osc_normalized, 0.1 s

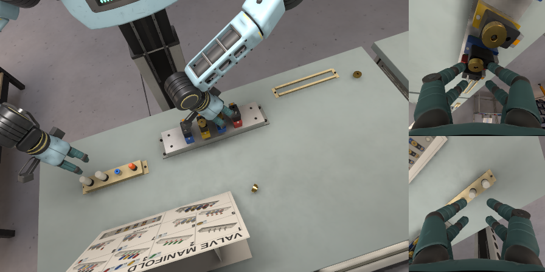R 413 -300 170, 0 0 -100, -61 -79 0, 33, tips 18 -24 131, 19 25 131, -19 25 131, -19 -24 131. L 380 149 120, -15 41 -90, -94 -35 0, 36, tips 19 26 131, 19 -27 131, -19 -24 131, -19 24 131. Base. Camera 765 67 763, -45 1 -89, 29 95 -14

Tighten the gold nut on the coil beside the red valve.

[0.000, 0.000, 0.000, 0.000, 0.000, 0.000, 0.41, 0.000, 0.000, 0.000, 0.000, 0.000, 0.000, 0.000, 0.000, 0.000, 0.000, 0.000, 0.000, -0.003, -0.001, 0.002, 0.000, 0.001, 0.063, 0.36, 0.000, 0.000, 0.000, 0.000, 0.000, 0.000, 0.000, 0.000, 0.000, 0.000, 0.010, -0.001, 0.000, 0.000, 0.000]
